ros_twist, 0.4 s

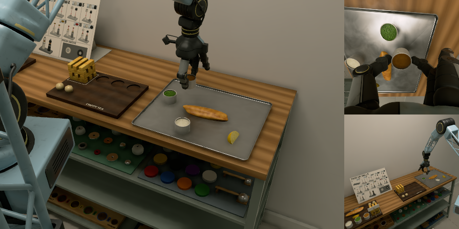R 687 -363 961, 4 -2 -100, 94 -34 4, 48, tips 0 -37 176, 30 106 171, 0 34 178, -30 105 172. Camera -404 -406 1600, 80 8 -60, 10 -99 1

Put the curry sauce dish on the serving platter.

twist: {linear: {x: 0.067, y: 0.260, z: 0.001}, angular: {x: 0.00, y: 0.01, z: 0.00}}
gripper: {position: 0.033}
thumb: {thumb_x: 0.000, thumb_y: 0.000, thumb_z: 0.000}
index: {index_x: 0.000, index_y: 0.000, index_z: 0.000}
middle: {middle_x: 0.000, middle_y: 0.000, middle_z: 0.000}
ring: {ring_x: 0.000, ring_y: 0.000, ring_z: 0.000}
